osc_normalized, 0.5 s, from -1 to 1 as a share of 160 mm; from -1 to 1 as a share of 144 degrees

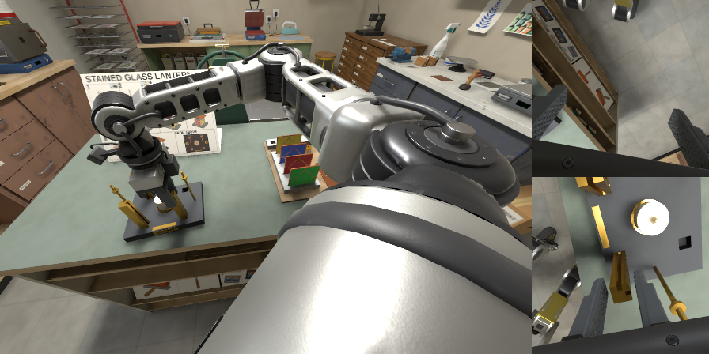R 428 -133 115, 0 0 -100, 80 -60 0, 30. L 237 148 300, 0 0 -100, 0 100 0, 110. Base. Head -53 47. Camera 88 -64 461, 41 -55 -73, -80 -60 0

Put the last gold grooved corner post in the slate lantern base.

[-0.058, -0.284, 0.411, -0.002, 0.003, 0.000, 0.41, 0.000, 0.000, 0.000, 0.000, 0.000, 0.000, -1.00, 0.000, 0.000, 0.000, 0.000, 0.000]
